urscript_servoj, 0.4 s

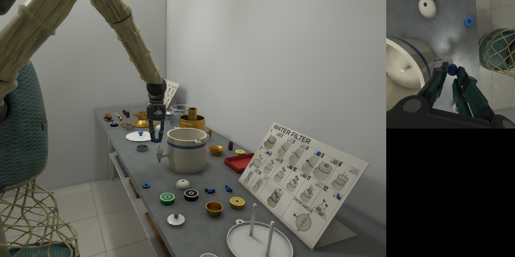R joints 142 0 30 111 -29 -39 152, 643 23 164, 0 0 -100, -97 24 0, 21. Torso joints 549. Base. Camera 535 -1061 557, 24 92 -31, 97 -24 4
servoj([2.4838, 0.0071, 0.5206, 1.9433, -0.5140, -0.6794, 2.6469])
rq_move(208)
set_torso([0.549])
set_base([0.000, 0.000, 0.0000])

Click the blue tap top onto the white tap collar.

servoj([2.4549, 0.0010, 0.5035, 1.9191, -0.5167, -0.6691, 2.6317])
rq_move(254)
set_base([0.000, 0.000, -0.0004])
